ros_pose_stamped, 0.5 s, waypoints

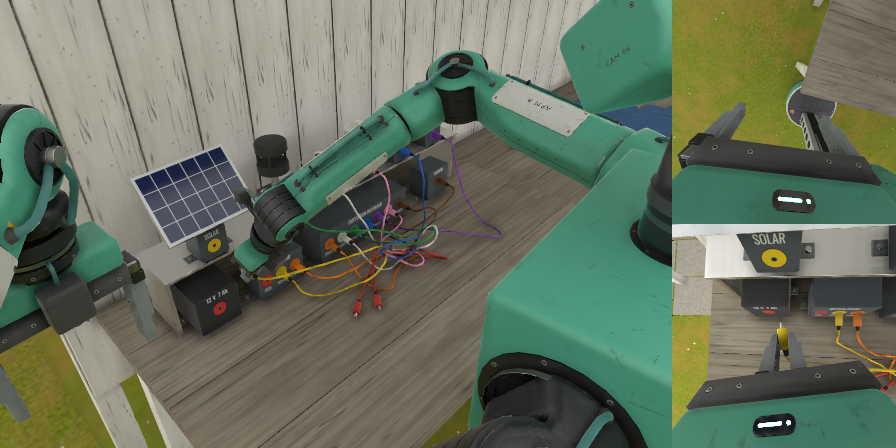R 700 17 162, 51 5 -86, 11 -99 1, 13. L 413 391 452, 0 0 -100, 0 -100 0, 110. Base. Camera 18 453 814, 58 -58 -57, -73 -68 -5
right_pose: {position: {x: 0.7003, y: 0.0171, z: 0.1622}, orientation: {x: -0.963, y: -0.055, z: -0.264, w: 0.012}}
right_gripper: {position: 0.0134}
left_pose: {position: {x: 0.4128, y: 0.3906, z: 0.4523}, orientation: {x: -1.000, y: 0.000, z: -0.002, w: 0.002}}
left_gripper: {position: 0.1100}
base: {forward: 0.0000, left: 0.0000, turn_left: 0.000}

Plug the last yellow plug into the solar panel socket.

right_pose: {position: {x: 0.7375, y: 0.0341, z: 0.1803}, orientation: {x: -0.961, y: 0.034, z: -0.275, w: -0.014}}
right_gripper: {position: 0.0000}
left_pose: {position: {x: 0.4128, y: 0.3900, z: 0.4528}, orientation: {x: -1.000, y: 0.000, z: -0.002, w: 0.002}}
base: {forward: 0.0000, left: 0.0001, turn_left: 0.000}
